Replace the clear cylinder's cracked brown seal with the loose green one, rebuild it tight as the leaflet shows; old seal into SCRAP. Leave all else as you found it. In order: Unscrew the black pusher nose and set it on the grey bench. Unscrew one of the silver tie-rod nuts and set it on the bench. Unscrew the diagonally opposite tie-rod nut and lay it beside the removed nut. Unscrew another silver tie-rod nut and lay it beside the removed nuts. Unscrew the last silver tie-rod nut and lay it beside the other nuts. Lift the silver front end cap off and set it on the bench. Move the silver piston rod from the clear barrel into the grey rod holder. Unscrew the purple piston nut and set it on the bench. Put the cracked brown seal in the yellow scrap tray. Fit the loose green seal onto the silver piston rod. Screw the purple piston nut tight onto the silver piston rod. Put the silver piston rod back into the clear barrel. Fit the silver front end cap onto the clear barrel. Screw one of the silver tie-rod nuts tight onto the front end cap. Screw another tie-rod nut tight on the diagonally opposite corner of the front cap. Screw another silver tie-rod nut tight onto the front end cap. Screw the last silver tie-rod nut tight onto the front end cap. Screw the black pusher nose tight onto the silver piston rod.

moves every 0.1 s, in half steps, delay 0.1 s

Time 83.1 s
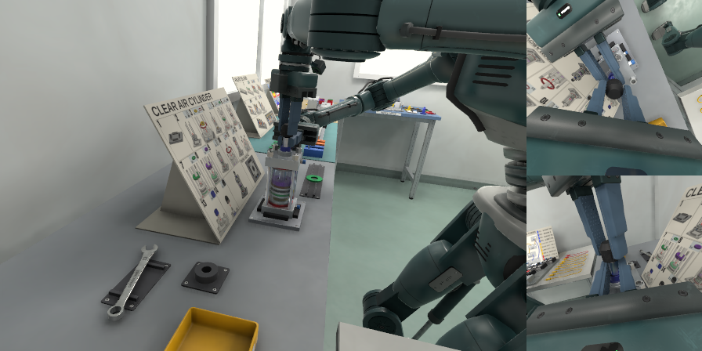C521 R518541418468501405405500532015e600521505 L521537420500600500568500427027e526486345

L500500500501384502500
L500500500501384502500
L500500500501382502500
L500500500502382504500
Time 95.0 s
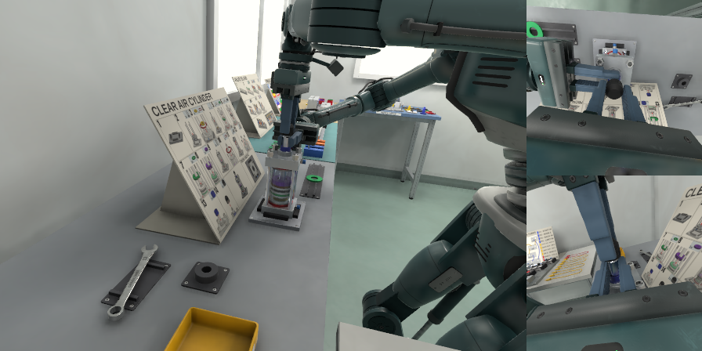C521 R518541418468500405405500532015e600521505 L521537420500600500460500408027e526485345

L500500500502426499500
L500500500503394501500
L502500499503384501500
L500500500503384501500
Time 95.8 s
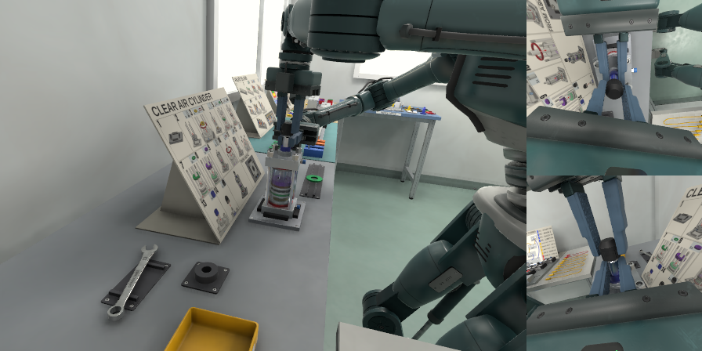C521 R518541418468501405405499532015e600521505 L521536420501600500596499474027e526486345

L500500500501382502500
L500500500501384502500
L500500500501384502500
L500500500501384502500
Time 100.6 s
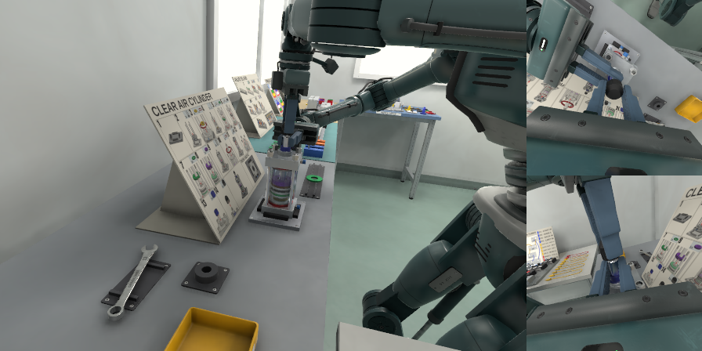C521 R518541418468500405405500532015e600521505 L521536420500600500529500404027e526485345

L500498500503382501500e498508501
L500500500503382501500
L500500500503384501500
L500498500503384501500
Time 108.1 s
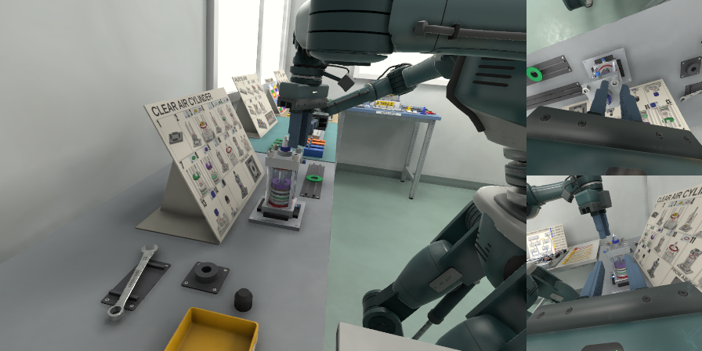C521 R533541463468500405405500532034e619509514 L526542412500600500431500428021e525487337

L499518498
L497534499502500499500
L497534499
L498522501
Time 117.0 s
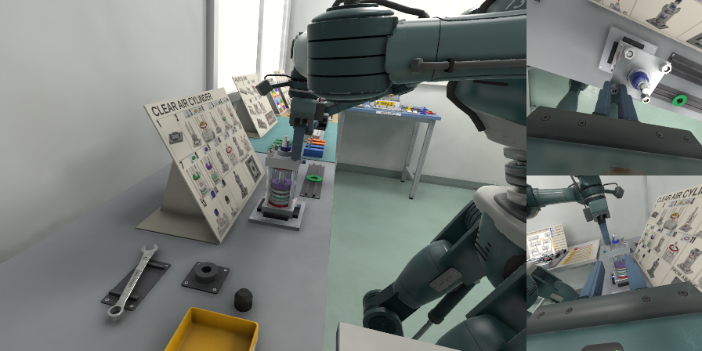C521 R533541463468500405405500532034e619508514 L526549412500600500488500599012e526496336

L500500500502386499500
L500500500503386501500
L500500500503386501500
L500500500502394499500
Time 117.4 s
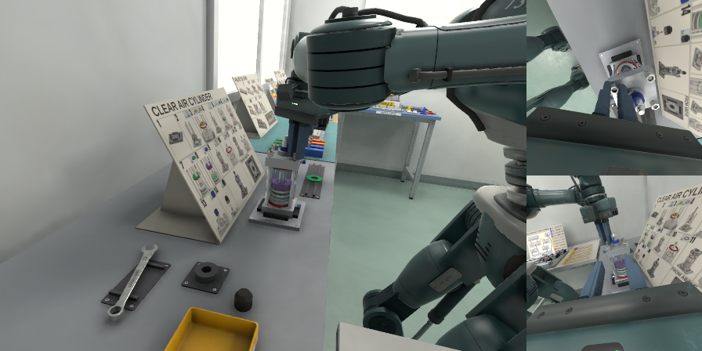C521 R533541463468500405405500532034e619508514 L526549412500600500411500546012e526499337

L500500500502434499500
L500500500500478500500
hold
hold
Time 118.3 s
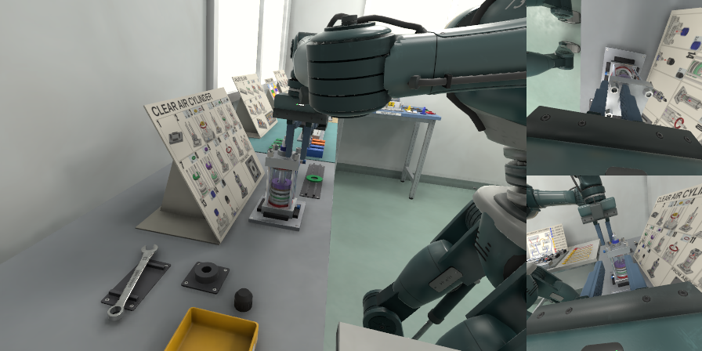C521 R533541463468500405405500532034e619508514 L526549412500600500404500528021e526500337

L500500500500572500500
L500500500498604501500
L500500500498614501500
L501500502500614500500
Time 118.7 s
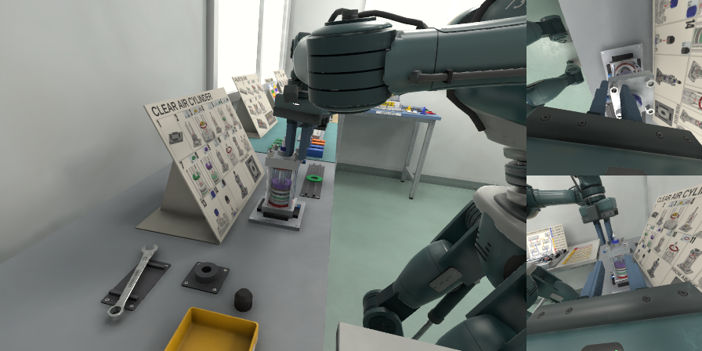C521 R533541463468500405405500532034e619508514 L526549412500600500435500576021e526498337

L500500500500614500500
L500500500498614501500
L500500500497614499500
L500500500497614499500
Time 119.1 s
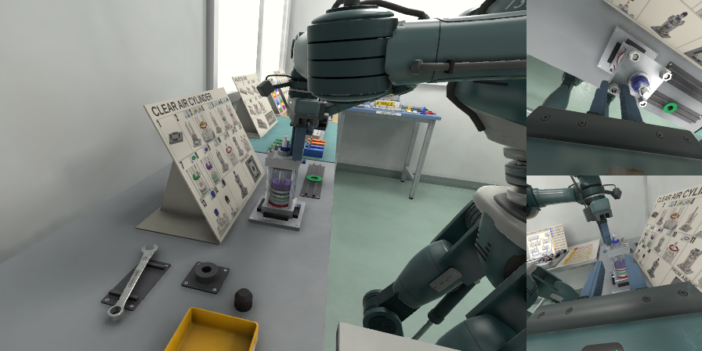C521 R533541463468500405405500532034e619508514 L526549412500600500516500599021e525495337

L498500501500614500500
L500500500500614500500
L500500500498614501500
L500500500498616501500
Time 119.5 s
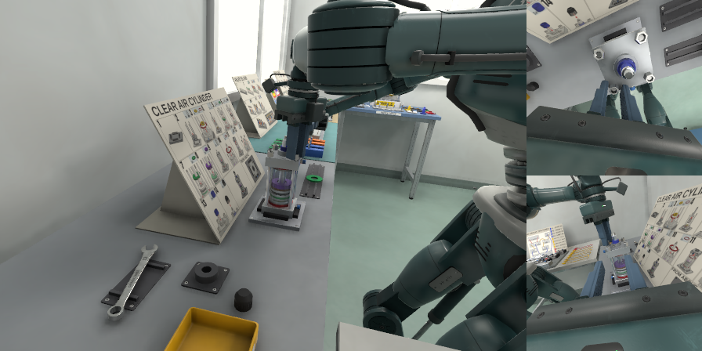C521 R533541463468500405405500532034e619508514 L526549412500600500586500551021e525493336

L500500500497614499500
L500500500497614499500
L500500500500614500500
L500500500500614500500
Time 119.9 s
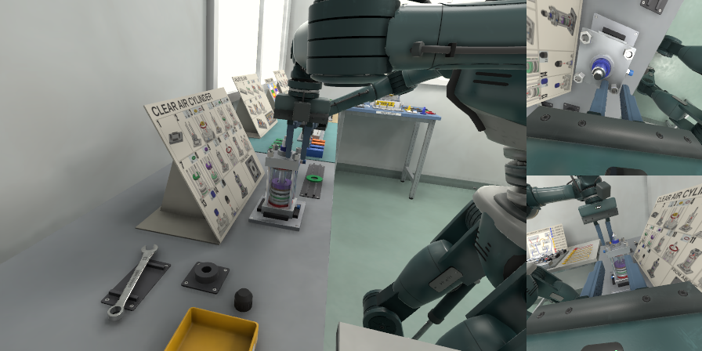C521 R533541463468500405405500532034e619508514 L526549412500600500594500466021e525492336

L500500500497614499500
L500500500497614499500
L500500500500614500500
L500500500500614500500
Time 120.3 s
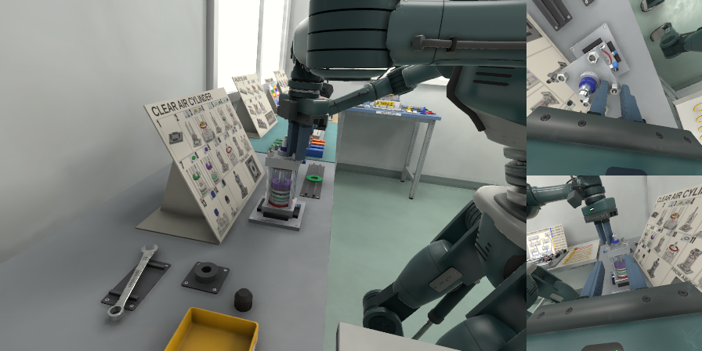C521 R533541463468500405405500532034e619508514 L526549412500600500535500406021e525491336

L500500500498614501500
L500500500498614501500
L500500500497614499500
L500500500497588499479
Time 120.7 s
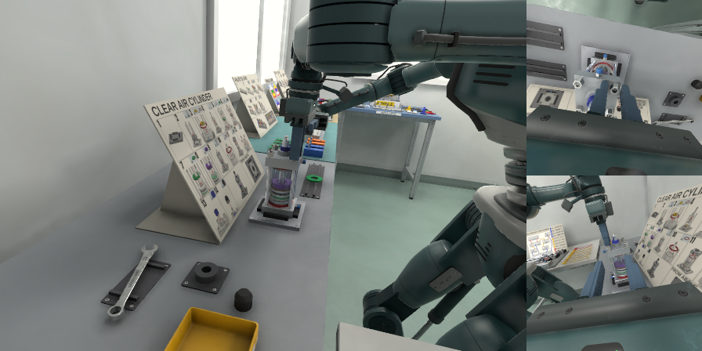C521 R533541463468500405405500532034e619508514 L526549412500600500451500413021e525490336

L500500500500542500500
hold
hold
L500500500500472500500
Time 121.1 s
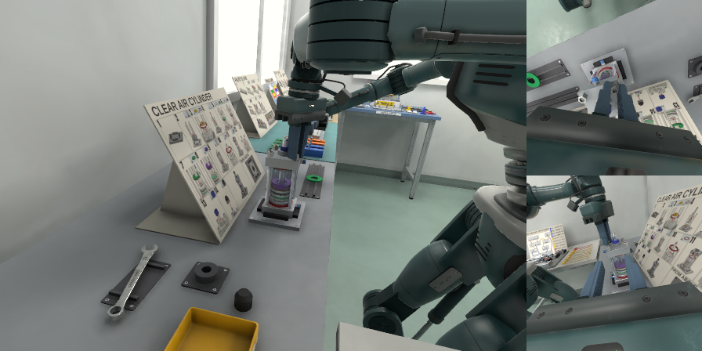C521 R533541463468500405405500532034e619508514 L526549412500600500427500431012e525489336

L500500500500426500500
L500500500502396499500
L500500500502388499500
L500500500503386501500
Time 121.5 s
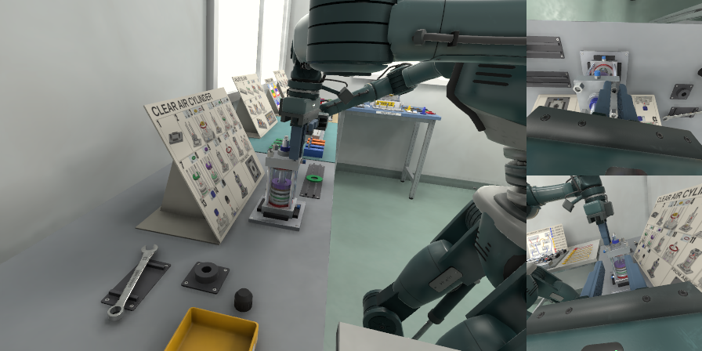C521 R533541463468500405405500532034e619508514 L526549412500600500477500403012e525490337

L500500500503386501500
L500500500503386501500
L500500500502386499500
L501500502502386499500
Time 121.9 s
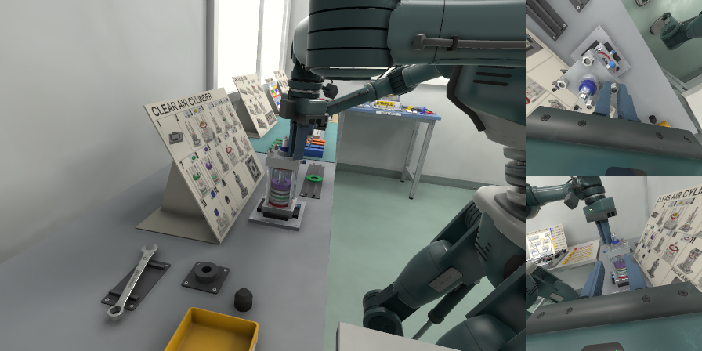C521 R533541463468500405405500532034e619508514 L526549412500600500560500420012e525491336

L501500502503386501500
L501500502503386501500
L499500503503386501500
L498500501503386501500
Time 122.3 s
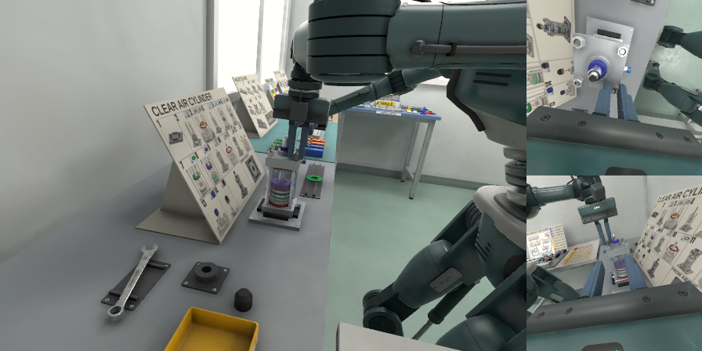C521 R533541463468500405405500532034e619508514 L526549412500600500600500494012e525493337

L498500501503384501500
L498500501503384501500
L498500501503386501500
L498500501501386502500
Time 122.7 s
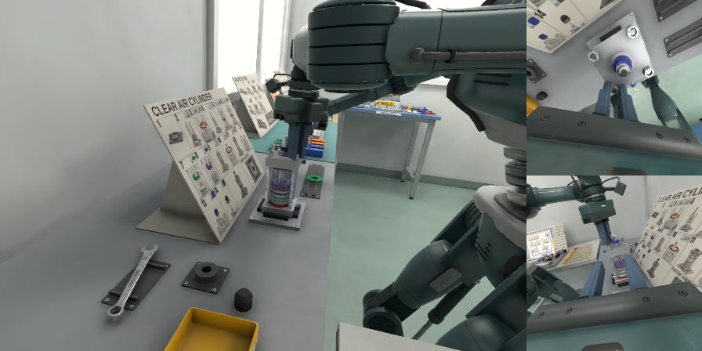C521 R533541463468500405405500532034e619508514 L526549412500600500560500580012e525494336

L498500501501386502500
L498500501501386502500
L498500501503386501500
L498500501503386501500
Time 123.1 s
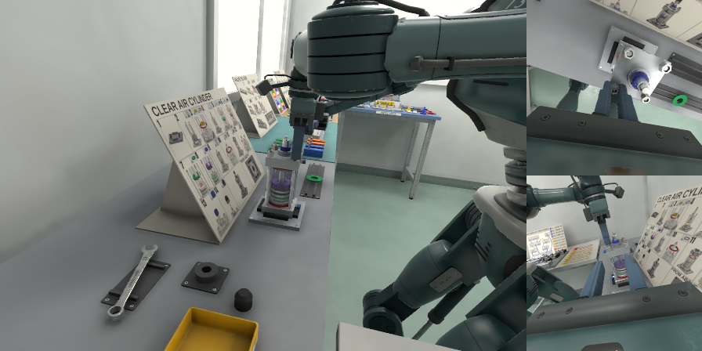C521 R533541463468500405405500532034e619508514 L526549412500600500489500599012e526496336

L498500501501384502500
L498500501501384502500
L498500501503386501500
L500500500503412501510
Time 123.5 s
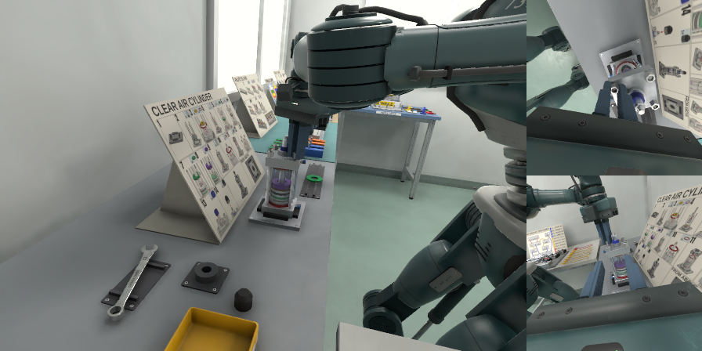C521 R533541463468500405405500532034e619508514 L526549412500600500416500555012e526499337

L500500500501458502509
hold
L500500500
L500500500500526500500
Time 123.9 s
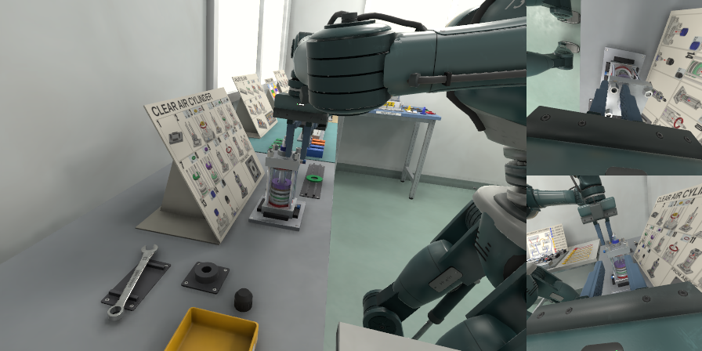C521 R533541463468500405405500532034e619508514 L526549412500600500404500528021e526499337

L500500500499570498500
L500500500499600498500
L500500500500608500500
L500500500498608501500
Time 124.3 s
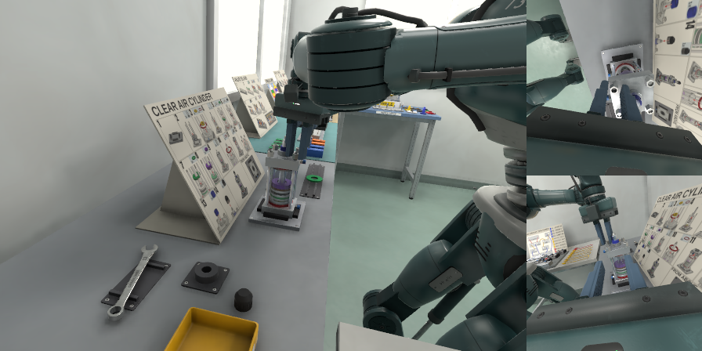C521 R533541463468500405405500532034e619508514 L526549412500600500433500575021e526497336

L500500500498610501500
L500500500500610500500
L500500500500610500500
L500500500498610501500
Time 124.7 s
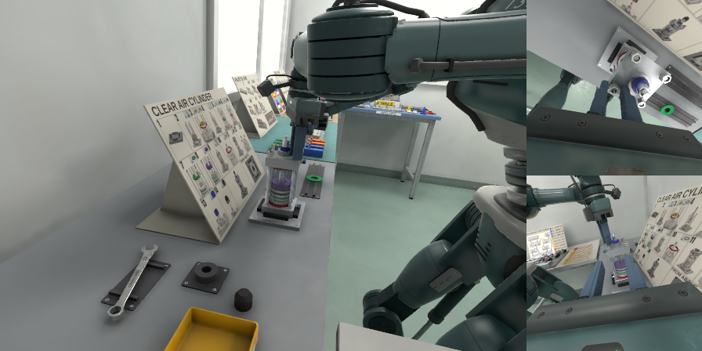C521 R533541463468500405405500532034e619508514 L526549412500600501510499599021e525495336

L500500500498610501500
L500500500497608499500
L500500500497610499500
L500500500500610500500
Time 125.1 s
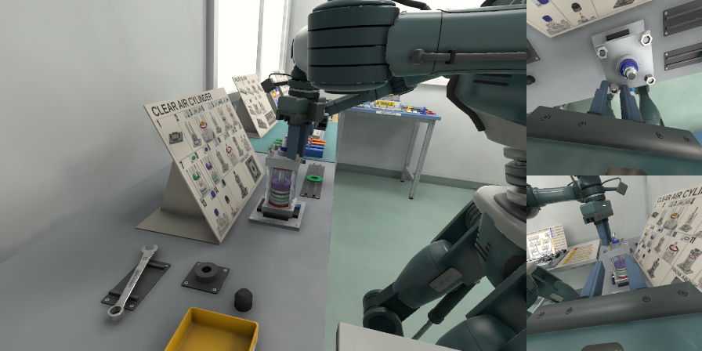C521 R533541463468500405405500532034e619508514 L526549412500600500581500559021e525493337

L500498500500610500500
L500498500498610501500
L500500500498608501500
L500502500497608499500
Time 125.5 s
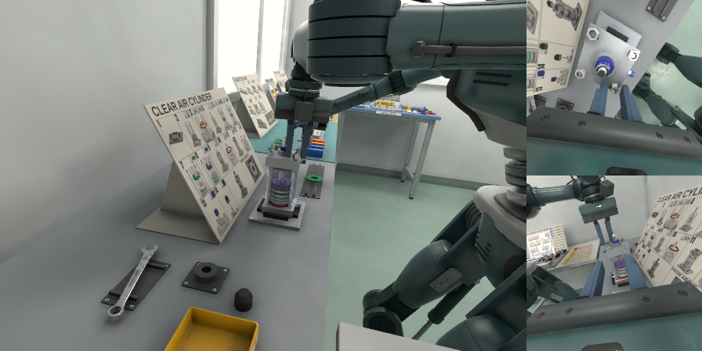C521 R533541463468500405405500532034e619508514 L526549412499600500598501479021e525492336

L500500500497610499500
L501500502499610498500
L500500500500610500500
L499500498500584500500
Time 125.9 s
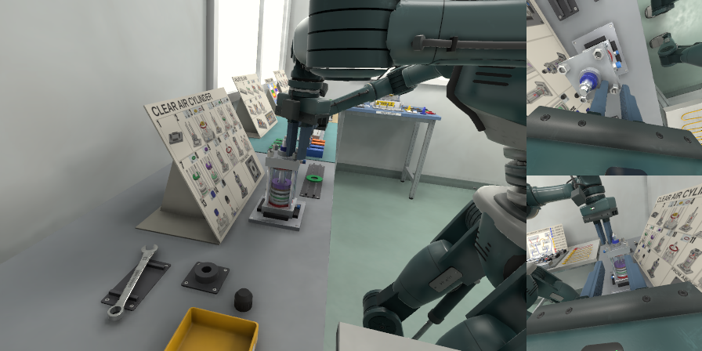C521 R533541463468500405405500532034e619508514 L526549412500600500550500413021e525491336

L500500500498540501500
L500500500500510500500
hold
hold
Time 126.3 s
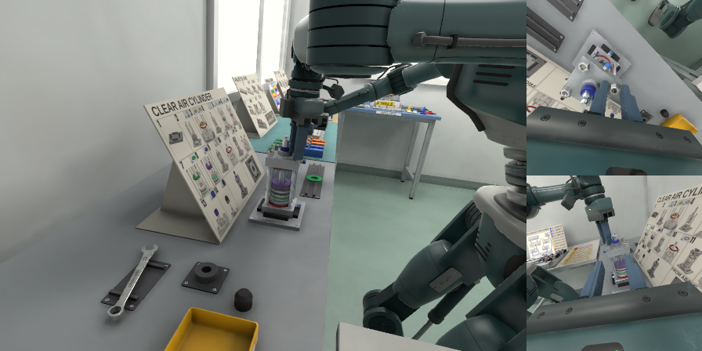C521 R533541463468500405405500532034e619508514 L526549412500600500523501403021e525490336

L500500500500500500479
hold
hold
hold
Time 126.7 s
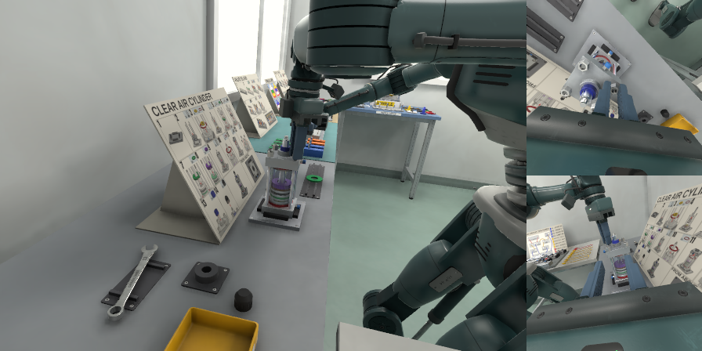C521 R533541463468500405405500532034e619508514 L526549412500600501523501403012e525490336

L500500500500474500500
L500500500500430500500
L500500500500400500500
L500500500502392499500
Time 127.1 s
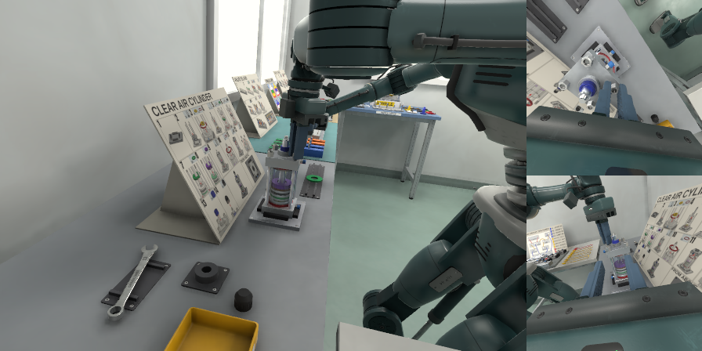C521 R533541463468500405405500532034e619508514 L526549412500600500555500417012e525491337

L498500501503390501500
L498500501503390501500
L498500501503390501500
L498500501501390502500
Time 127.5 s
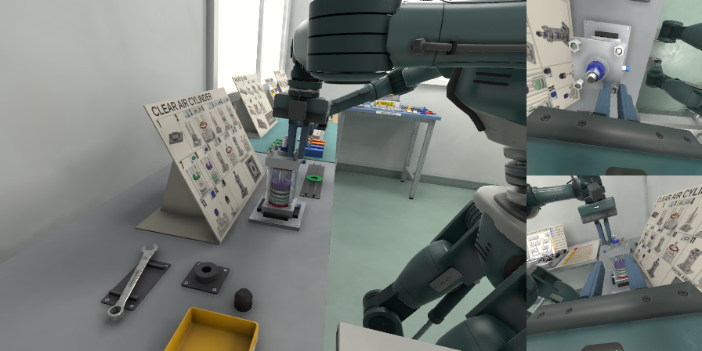C521 R533541463468500405405500532034e619508514 L526549412500600500599500485012e525492336

L498500501501392502500
L498500501503390501500
L498500501503390501500
L498500501501392502500
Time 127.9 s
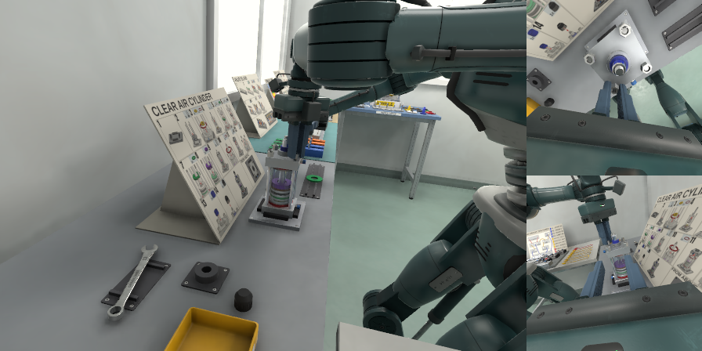C521 R533541463468500405405500532034e619508514 L526549412501600500577500564012e525494336

L498500501501390502500
L498500501501390502500
L498500501501390502500
L498500501503390501500
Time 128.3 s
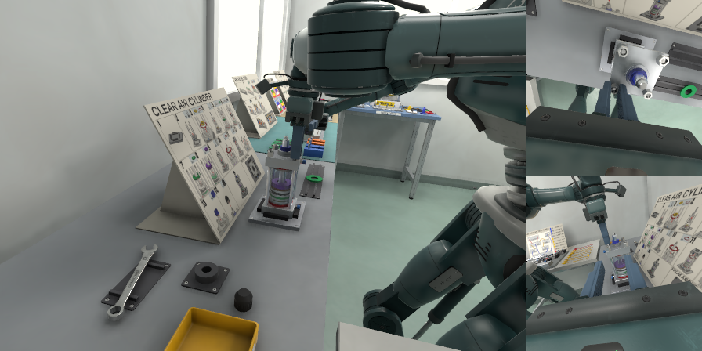C521 R533541463468500405405500532034e619508514 L526548412501600500494500600012e525495337

L498500501503390501500
L498500501501392502500
L498500501501390502500
L498500501501390502500
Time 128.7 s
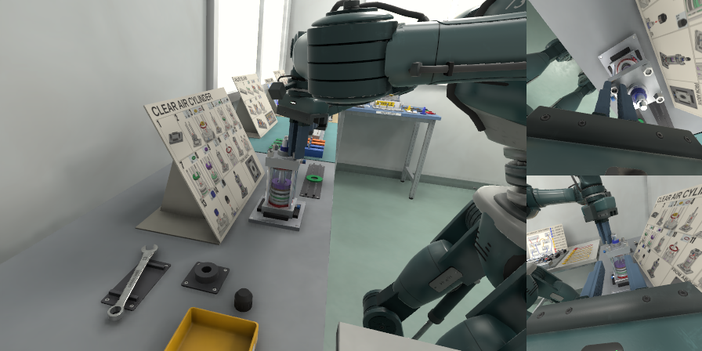C521 R533541463468500405405500532034e619508514 L526548412500600500429500570012e526498337

L498500501501414502510
L500500500501460502509
hold
hold
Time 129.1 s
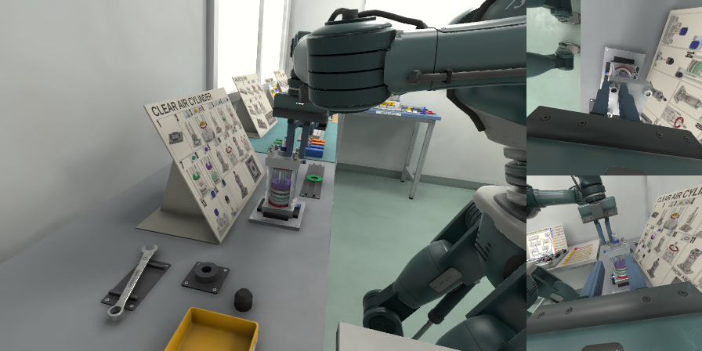C521 R533541463468500405405500532034e619508514 L526548412500600500404500528021e526499337

L500500500500526500500
L500500500500570500500
L500500500500600500500
L500500500499608498500
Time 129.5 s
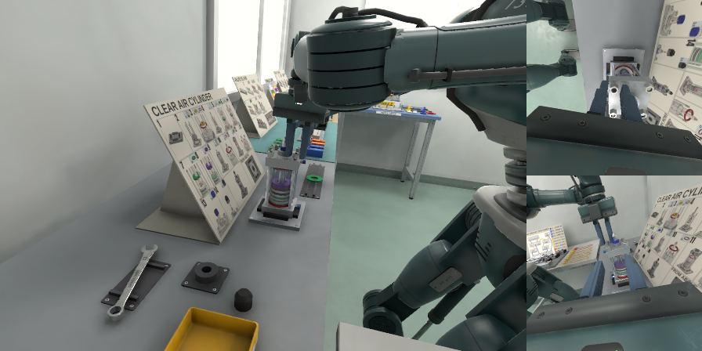C521 R533541463468500405405500532034e619508514 L526548412500600500419500559021e526497336

L500500500497608499500
L500500500498610501500
L500500500500610500500
L500500500500610500500
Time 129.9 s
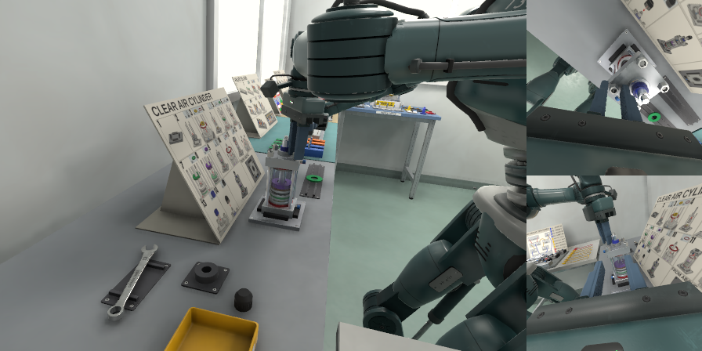C521 R533541463468500405405500532034e619508514 L526548412500600500490500599021e525495336

L500500500498610501500
L500500500498608501500
L500500500499608498500
L500500500499610498500
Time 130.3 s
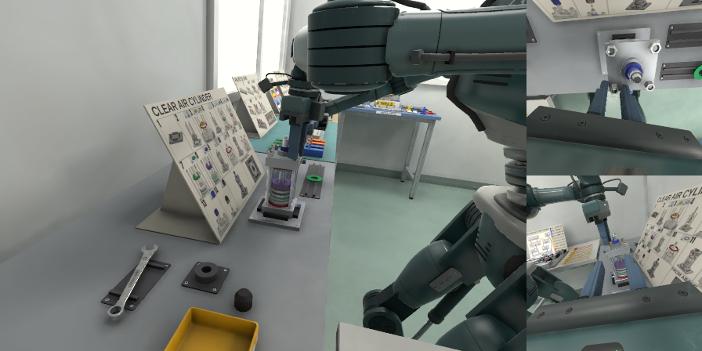C521 R533541463468500405405500532034e619508514 L526548412500600500574500567021e525494336

L498500501498610501500
L500500500498610501500
L500500500500610500500
L500500500500610500500
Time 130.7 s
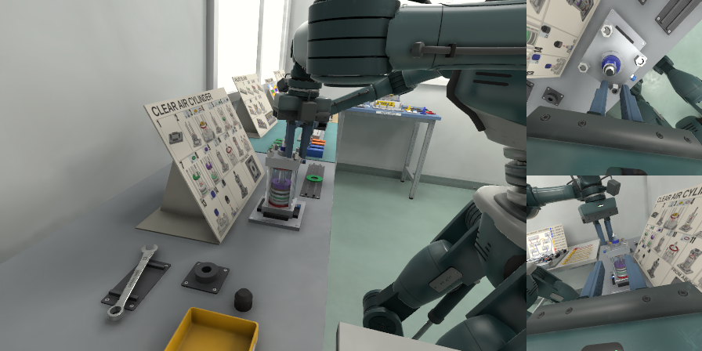C521 R533541463468500405405500532034e619508514 L526548412500600500599500489021e525492336

L500500500497610499500
L500500500497608499500
L500500500500608500500
L500498500500610500500
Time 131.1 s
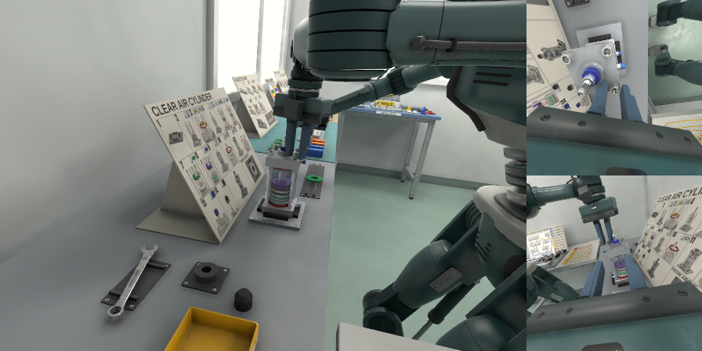C521 R533541463468500405405500532034e619508514 L526549412500600500559500419021e525491336

L500498500498584501479
L500500500498540501500
hold
hold
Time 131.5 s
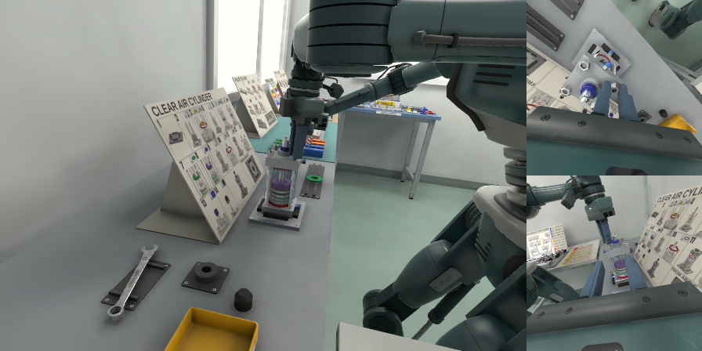C521 R533541463468500405405500532034e619508514 L526548412499600500523500403013e525490336

L500502500502474499500
L500502500502430499500
L500500500502400499500
L500500500502390499500
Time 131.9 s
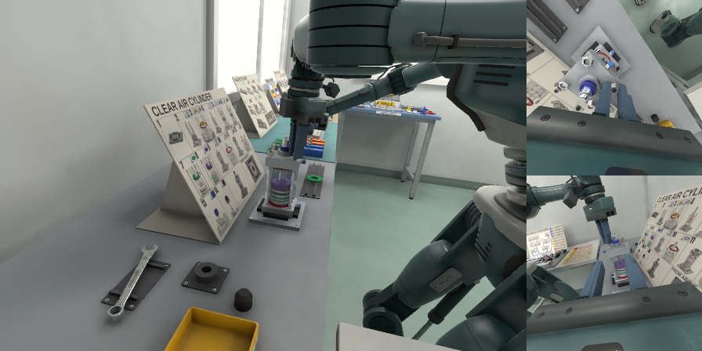C521 R533541463468500405405500532034e619508514 L526548412500600500564500423012e525491336

L498500501502390499500
L498502501503392501500
L498502501501392502500
L498502501503390501500
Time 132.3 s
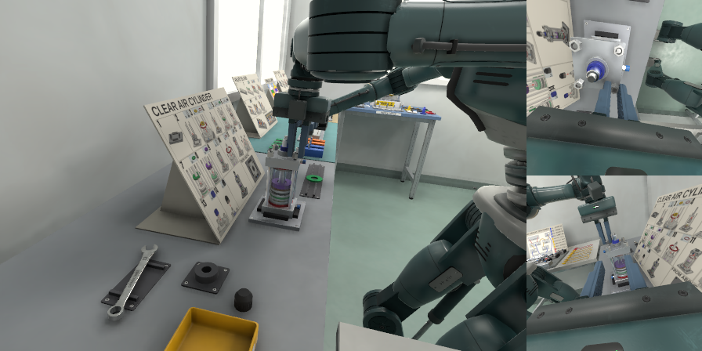C521 R533541463468500405405500532034e619508514 L526548412500600500600500495012e525492337

L498502501503390501500
L498502501501390502500
L498502501501390502500
L498502501503390501500
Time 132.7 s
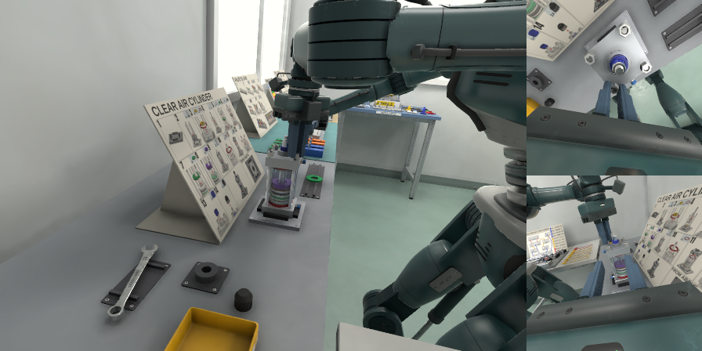C521 R533541463468500405405500532034e619508514 L526548412500600500577500564012e525493337

L498502501503390501500
L498502501501390502500
L498502501501392502500
L498502501503390501500
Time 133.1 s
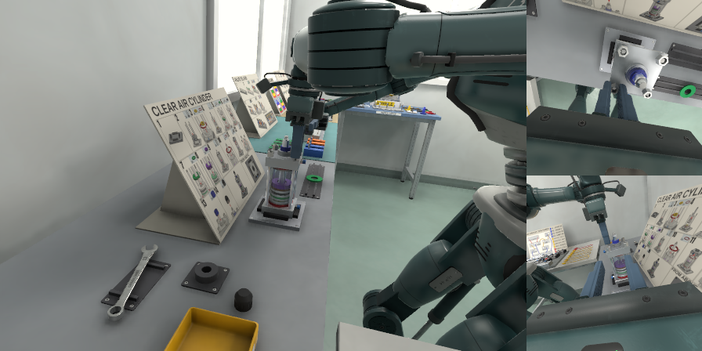C521 R533541463468500405405500532034e619508514 L526548412500600500504500600012e525495337

L498502501503390501500
L498502501503392501500
L498502501502392499500
L498502501502390499500
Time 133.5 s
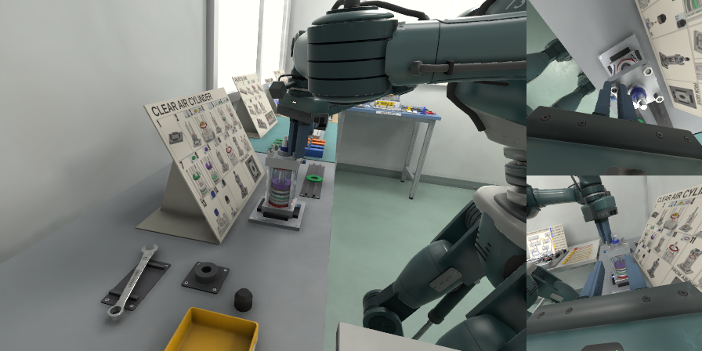C521 R533541463468500405405500532034e619508514 L526548412500600500422500563012e526497337

L500502500501414502500
L500502500501460502500
hold
hold
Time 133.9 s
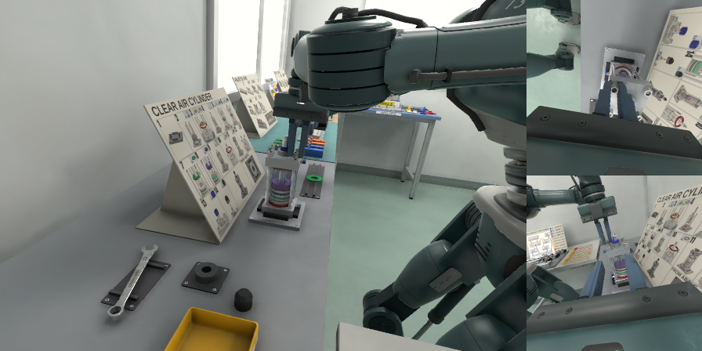C521 R533541463468500405405500532034e619508514 L526548412500600500404500528012e526498337

L500502500500500500510
L500502500500500500509
hold
hold
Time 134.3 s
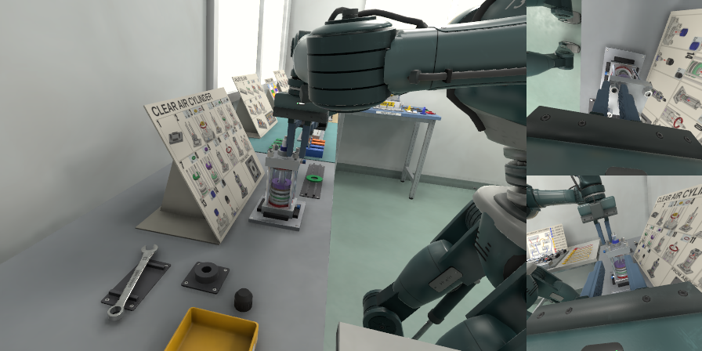C521 R533541463468500405405500532034e619508514 L526548412500600500404500528021e526499337

L500500500500508500500
L498500501500546500500
L498498501500588500500
L500498500500606500500
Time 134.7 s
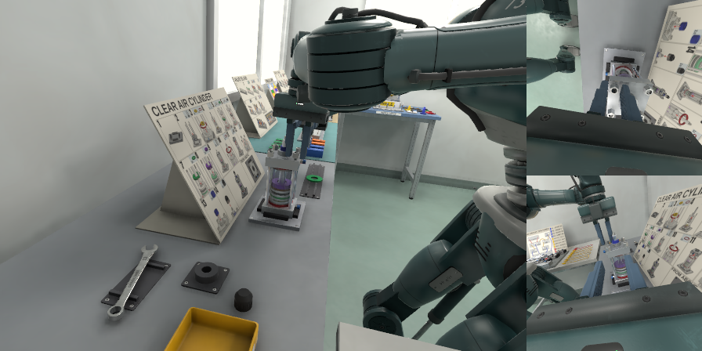C521 R533541463468500405405500532034e619508514 L526548412500600500414500550021e526498337

L501500502500610500500
L500500500498610501500
L500500500498610501500
L500500500498610501500
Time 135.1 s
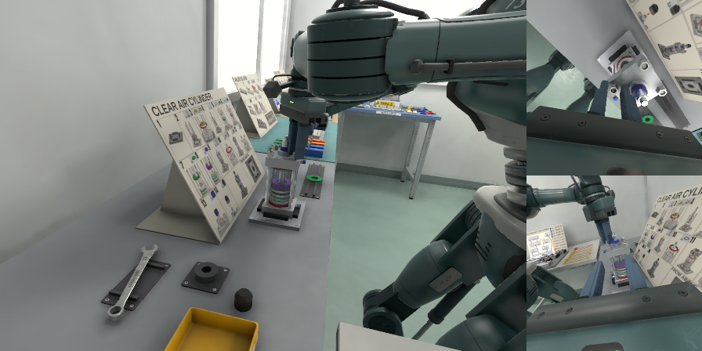C521 R533541463468500405405500532034e619508514 L526548412500600500479500598021e525495336

L500500500498610501500
L500500500497608499500
L500500500499608498500
L500500500500610500500
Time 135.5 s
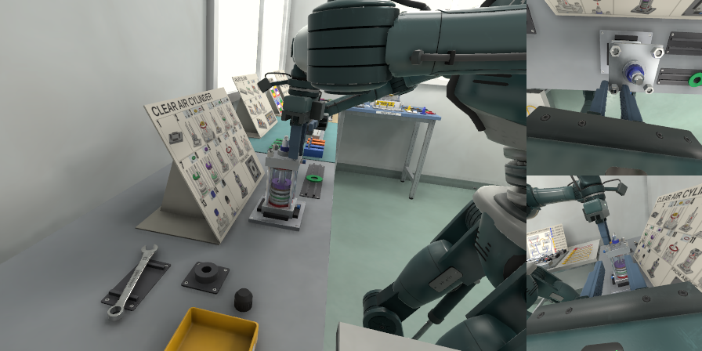C521 R533541463468500405405500532034e619508514 L526548412500600500559500581021e525494337

L500500500498610501500
L500500500498610501500
L500500500500610500500
L499500498499608498500
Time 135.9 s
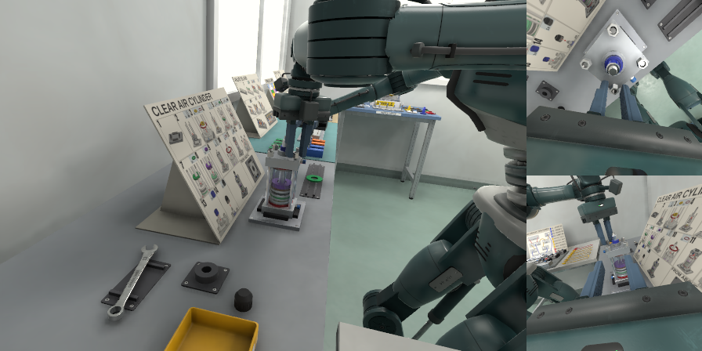C521 R533541463468500405405500532034e619508514 L526548412500600500600500510021e525492336

L500500500497608499500
L501500502498610501500
L500500500500610500500
L500498500500610500500
